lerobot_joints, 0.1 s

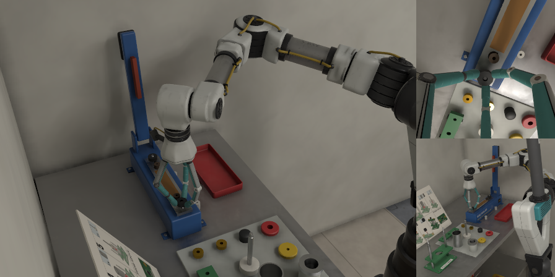R joints 112 53 -104 105 99 -86 -124, 608 -279 103, -1 0 -100, -99 10 1, 20, tips 0 -17 199, 14 9 199, -14 8 199. Torso joints 265. Base. Camera 916 564 918, -34 -75 -57, -91 42 -1
{"j1.pos": 112.1, "j2.pos": 53.4, "j3.pos": -104.3, "j4.pos": 104.6, "j5.pos": 98.8, "j6.pos": -86.0, "j7.pos": -124.3, "grip.pos": 12, "thumb_x.pos": 0.0, "thumb_y.pos": -17.4, "thumb_z.pos": 198.6, "index_x.pos": 14.0, "index_y.pos": 8.8, "index_z.pos": 199.2, "middle_x.pos": -13.5, "middle_y.pos": 8.3, "middle_z.pos": 199.2, "t1.pos": 264.9, "forward.pos": 0.0, "left.pos": 0.0, "turn_left.pos": 0.0}

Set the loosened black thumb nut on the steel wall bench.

{"j1.pos": 112.1, "j2.pos": 53.2, "j3.pos": -104.4, "j4.pos": 104.3, "j5.pos": 98.9, "j6.pos": -86.0, "j7.pos": -129.7, "grip.pos": 3, "thumb_x.pos": 0.0, "thumb_y.pos": 0.2, "thumb_z.pos": 192.7, "index_x.pos": -8.4, "index_y.pos": -7.1, "index_z.pos": 189.1, "middle_x.pos": 10.2, "middle_y.pos": -6.3, "middle_z.pos": 188.9, "t1.pos": 265.2, "forward.pos": 0.1, "left.pos": 0.1, "turn_left.pos": 0.0}
